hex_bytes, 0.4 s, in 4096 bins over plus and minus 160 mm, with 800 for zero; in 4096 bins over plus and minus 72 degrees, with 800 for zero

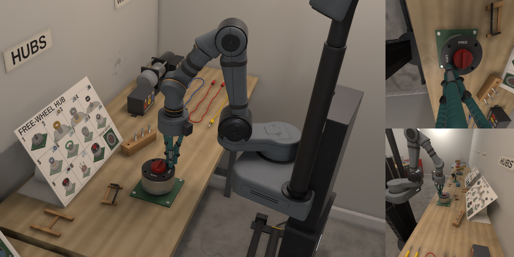R -15 903 1164, 0 100 0, -93 0 -37, 12. Base. Camera 1013, 4 55 84, 100 -7 0

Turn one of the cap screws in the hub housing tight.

8007FB800807807D47FFF800800800
